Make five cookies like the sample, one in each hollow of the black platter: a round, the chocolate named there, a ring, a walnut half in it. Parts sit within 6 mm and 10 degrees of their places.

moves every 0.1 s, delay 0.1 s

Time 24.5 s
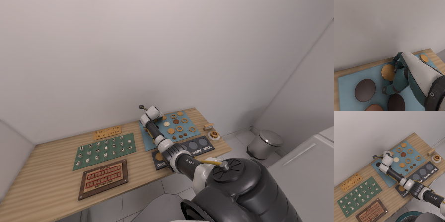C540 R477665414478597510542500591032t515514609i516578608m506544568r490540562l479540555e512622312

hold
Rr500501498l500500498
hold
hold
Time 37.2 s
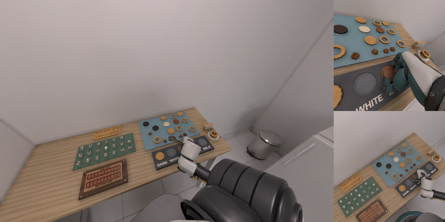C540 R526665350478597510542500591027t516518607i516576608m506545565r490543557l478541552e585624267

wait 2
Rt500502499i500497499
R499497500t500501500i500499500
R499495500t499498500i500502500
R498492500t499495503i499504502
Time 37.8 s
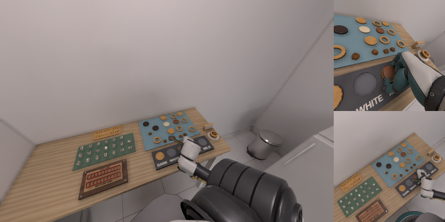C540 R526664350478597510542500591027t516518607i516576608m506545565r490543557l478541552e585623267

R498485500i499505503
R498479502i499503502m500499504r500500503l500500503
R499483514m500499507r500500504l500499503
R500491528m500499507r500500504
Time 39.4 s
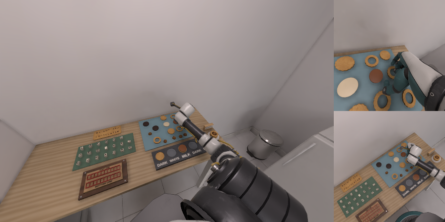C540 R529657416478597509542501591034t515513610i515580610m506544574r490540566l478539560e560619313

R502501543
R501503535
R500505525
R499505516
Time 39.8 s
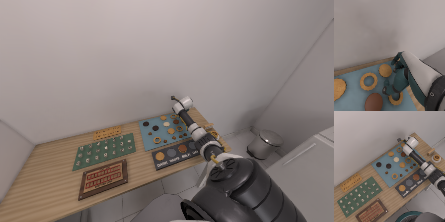C540 R530659431478597509542501591034t515513610i515580610m506544574r490540566l478539560e545614324

R499503507
hold
hold
hold
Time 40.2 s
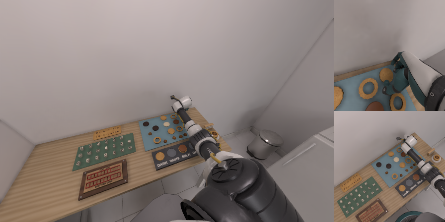C540 R530660434478597510542500591034t515513610i515580610m506544574r490540566l478539560e542612325

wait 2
R501498497
hold
R501497497
hold
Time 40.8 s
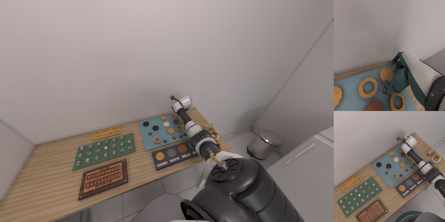C540 R530660433478597510542500591034t515513610i515580610m506544574r490540566l478539560e543613325

hold
hold
R499506499t500496505i500504505
R499514499
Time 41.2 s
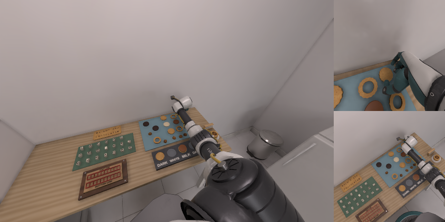C540 R530660433478597510542500591034t515513610i515580611m506544574r490540566l478539560e543613325

R499515499t500497504
R500509498
R500503498
R500500498
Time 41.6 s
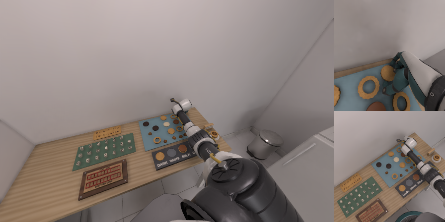C540 R530666433478597510542500591039t515509615i515584615m506544574r490540566l478539560e540613325

hold
hold
R500503498t501506493i501494493
R500507498500501501500
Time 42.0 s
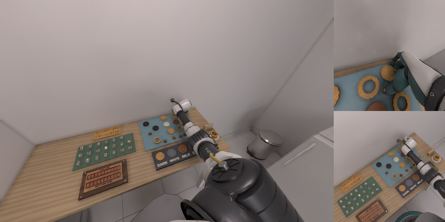C540 R530666434478597510542500591039t515510614i515584615m506544574r490540566l478539560e540613325

R500507498t501506493i501495493
R500503499t499500502i500500501
Rt499501503i500497502m500500499r500500498l501501498
R500499498i500496502m500500497r500500497
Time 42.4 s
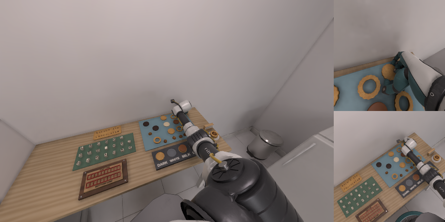C540 R530668434477597510542500591032t516514608i516580609m506544574r490540566l478539560e539613326

R500500497t499503500i500495498l501500497
R500498497m500500497r500500497l500500497
R500492498m500500497r500500497
R500486498m500500497r500500497l500500498
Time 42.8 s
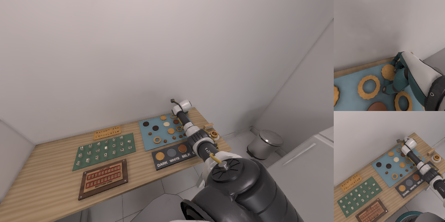C540 R530667433477597510542501591032t516514609i516579609m506544570r490540563l479539556e540613325

R500487498t500504499m500500497r500501497l500501498
hold
R500497498t501504499m500501498
hold
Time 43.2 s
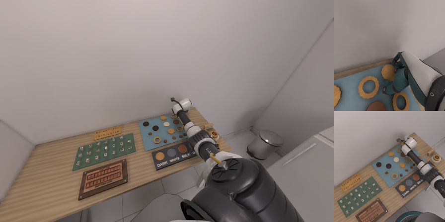C540 R530664433477597510542501591032t515514609i516579609m506544566r490541559l478540554e541613325

hold
hold
R498489492501499500500
R496482483501498500500
R494480471500497500500
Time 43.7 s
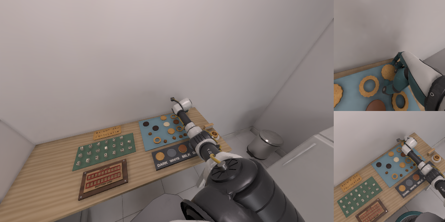C540 R530661431477597511541500591032t516514609i516579609m506545566r490541559l478540554e545615322

R492483460500496500500
R488489450500496500500
R486495443499495500500
R486498441499495500500
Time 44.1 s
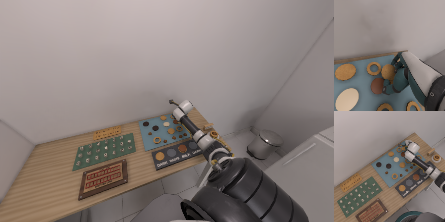C540 R526657415477597510537499593032t516514609i516579609m506545566r490541559l478540554e557620314

R486499441499495500500
R485499440500495500500
R485499440500495500500
R486499441499495501500
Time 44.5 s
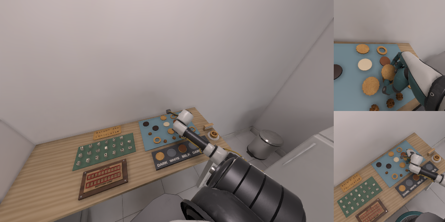C540 R520657388477597509530499595032t516514609i516579609m506545566r490541559l478540554e574622298

R485499441499495501500
R485499441499495500500
R485500442499495500500
R486500445499495500500
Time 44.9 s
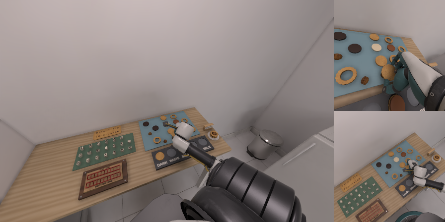C540 R515657364476597506523499597032t516514609i516579609m506545566r490541559l478540554e578626282

R487500450500496500500
R488504456500496500500
R490509465500497500500
R493515477499497500500
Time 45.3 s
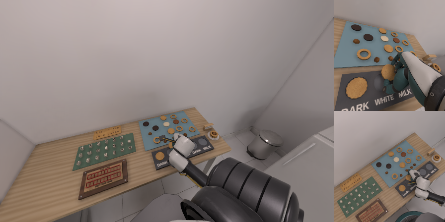C540 R511658347476597505518499598032t516514609i516579609m506545566r490541559l478540554e569634261

R495518487
R498516495
R498511499
R499505500
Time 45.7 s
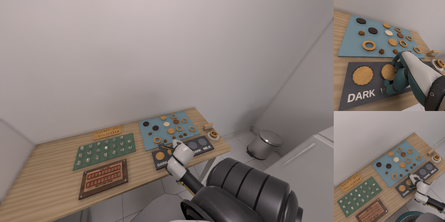C540 R510664343476597504517500599032t516514609i516579609m506545566r490541559l478540554e566635255

hold
hold
R498499500
hold
R499498500t500502500i500498500
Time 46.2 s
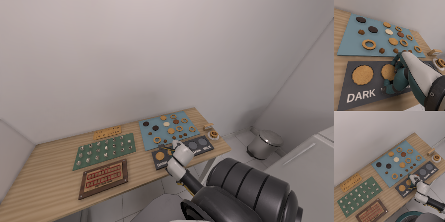C540 R510665343476597504517500599032t516514609i516579609m506545566r490541559l478540554e566635254

R499495500t500501500i500499500
R499489500500500499500t500499502i500502503
R498481500t499496506i500502505
R497478506500499500500i500503505
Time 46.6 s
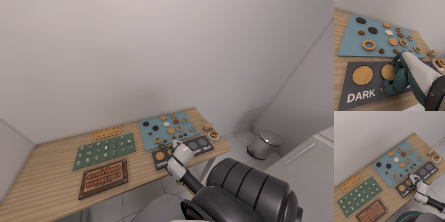C540 R510663343476597504517500599034t515513610i515580611m506545566r490541559l478540554e566635256

R496483518500498500500t500497504i500502504m500500502r500500501l500500501
R494490533500497500500i500502502m500499505r500500503l500500502
R492495544500496499500m500500505r500500504l500500503
R491497551500496499500m500499505
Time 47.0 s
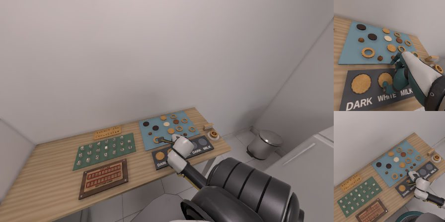C540 R508657353476597503514500599039t515510615i515583616m506544569r490541561l478540555e569633272

R490498553500496500500m500500504
R490498553501496500500r500500502l500500502
R491498554501496500500
R491498553501496500500r500500502
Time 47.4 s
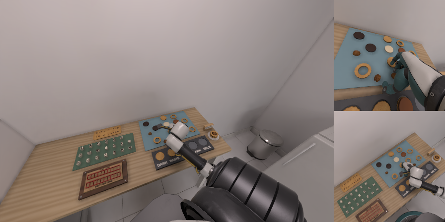C540 R505657374476597502508500600039t515510615i515583616m506544574r490541564l478540558e564631291

R491498551501496500500r500499501l500499501
R491500547501496500500r500499501l501499501
R493502540500496500500
R494504531500497500500
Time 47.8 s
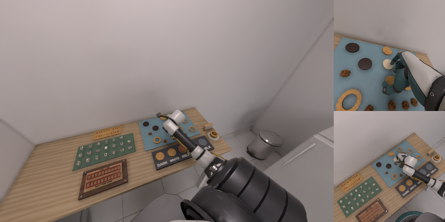C540 R502657394476597500502500600039t515510615i515583616m506544574r490540566l479539559e554628304

R495505523501498500500
R497504513
R499501505
hold
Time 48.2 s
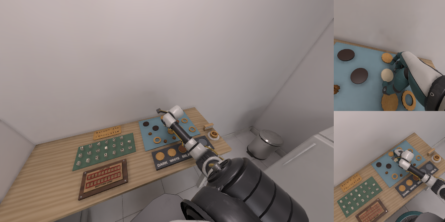C540 R500659402476597500499500600039t515510615i515583616m506544574r490540566l479539559e549627307

hold
hold
R500507497t500504495i500497496
R501515497t500504500i500497500m500500499r500500499l500500499
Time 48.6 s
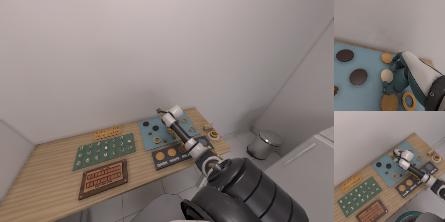C540 R500660403476597500499499600038t515511615i515583615m506544574r490540566l479539559e549628307

R501516497t500501497i500498495m500499500r499500500l500499500
R500510498t500501500i500499500l500499500
Rt500503499i500497499m500500498r500501498l500500499
Rt500500499i499500500m500501500r500500501l500501500
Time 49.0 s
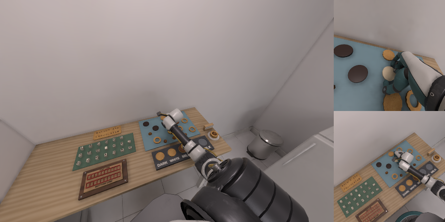C540 R501666402476597500499500600033t515513613i515580613m506543574r490540565l479539559e548629305

Rt500502499i500497498m500500499r500500499l500501499
R500499499m500500497r500500497l501501498
Rt500499500i500501500m500500501r500500501l500500501
R500500499t501502495i501499496
R499502499l500499502
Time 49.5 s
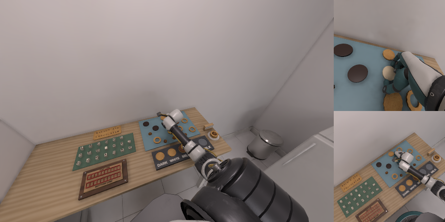C540 R501666402476597500499500600031t515515611i515578611m506544573r490540565l478539559e548629305

R499503500t501503496i501497497
R499502500t500503498i500495499
R500500499499500500500t500505499i500495500
Rt500502500i500499500
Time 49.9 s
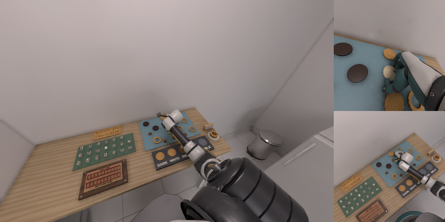C540 R500667403476597500499500600027t516517607i516575608m506544574r490540566l478539560e548629305

Rt500503499i500497499m500500499r500500499l500500499
R500497499t501505499i501496499m500500497r500500497l501500497
R500493499t500504499
R499486499t500504499i501495499m500500497r500500497
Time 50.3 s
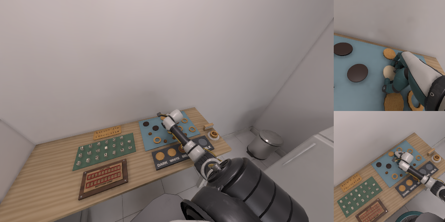C540 R501667402476597499499501600027t517518607i516576608m506544572r490540564l479539557e548629306

R499486499m500500497r500500497l501501497
R499491499m500500497
R500496499m500500497r500500497
Rm500500497r500501497l500500498
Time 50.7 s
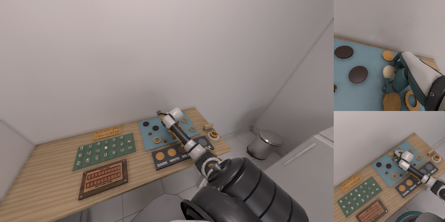C540 R500664402476597499499501600027t516518607i517576608m506544568r490540561l479540555e548628306

hold
Rm500500497l500501498
hold
R500495495r500501499l500501499
R501488489
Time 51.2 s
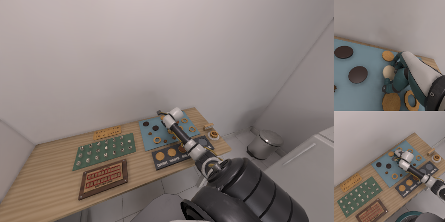C540 R501663403476597499499501600027t516518607i517576608m506544565r490541558l479541552e548628306

R502484479
R504484468
R505487458
R506493451
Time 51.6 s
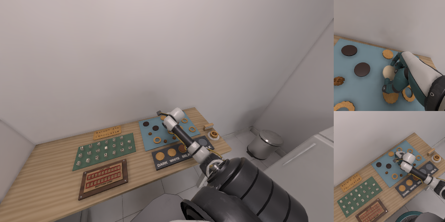C540 R502658393476597500500500600027t516518607i517576608m506544564r490541558l478541552e558629300

R507497446
R507499445
R506499446
R506499446
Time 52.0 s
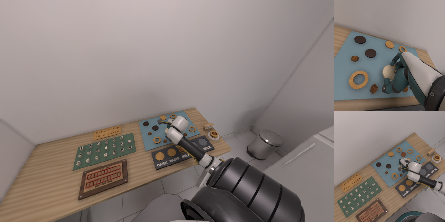C540 R504657375476597500500500600027t516518607i517576608m506544564r490541558l478541552e568629291

R505499449
R505500453
R504502460
R503506467
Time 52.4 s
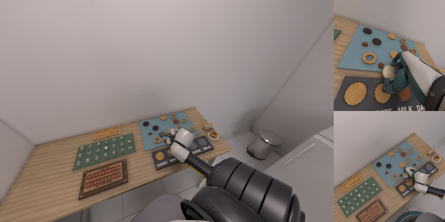C540 R508657352476597500500500600027t516518607i517576608m506544564r490541558l478541552e577629271

R501510476
R500514486
R500515493
R499512498
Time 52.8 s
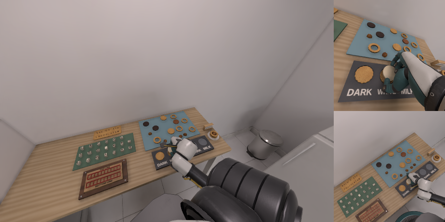C540 R509662344476597500499500600027t516518607i517576608m506544564r490541558l478541552e575631261

R499507500
R498502500
hold
hold
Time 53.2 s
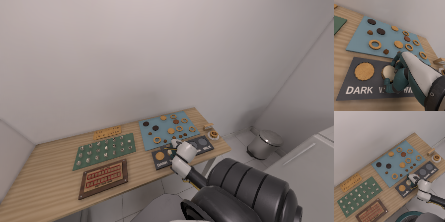C540 R509665343476597499499500600027t516518607i517576608m506544564r490541558l478541552e574631260

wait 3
R498499502501500500500
R498500502
hold
hold
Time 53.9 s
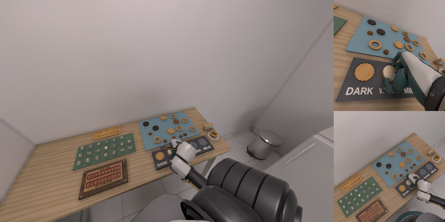C540 R509665344476597500499500600027t516518607i517576608m506544564r490541558l478541552e574631260

hold
R498498500t500502499i500497499
R498497500t500501500i500499500
R499495500t499498500i500502500
R499493500t499495503i499504502
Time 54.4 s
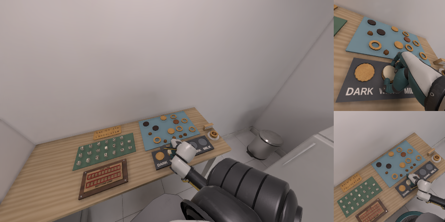C540 R509664344476597500499500600027t516518607i516576608m506544564r490541558l478541552e573631260

R499485499i499505503m500500501
R497479501m500499505r500500502l500499502
R490482508500498500500i500501501m500500506l500498505
R481490517499496500500m500500506r500499506
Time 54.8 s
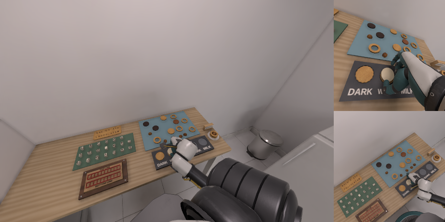C540 R507658345476597500499499600034t516513610i515580611m506543568r490541559l478540554e574631264

R473496525499494500500m500500505l500500503
R469498529500494500500m500500504r499500504l500501503
R467499531500493500500r500500502l501500502
R469499529500494499500r500500502
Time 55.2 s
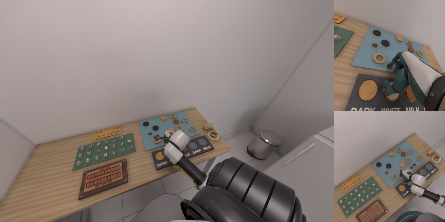C540 R496657356476597497490500599034t516513610i516580611m506543574r490541564l478540558e559637274

R473501525500495500500
R477503520501495500500l500500501
R484504514501496500500
R489504509
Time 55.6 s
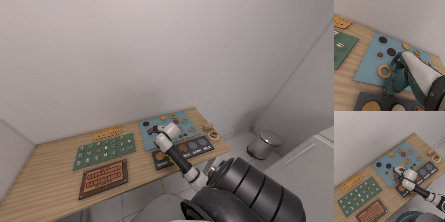C540 R487659364476597495483500598034t516513610i516580611m506543574r490541566l479539559e547639281

R494502505500499500500
hold
hold
hold
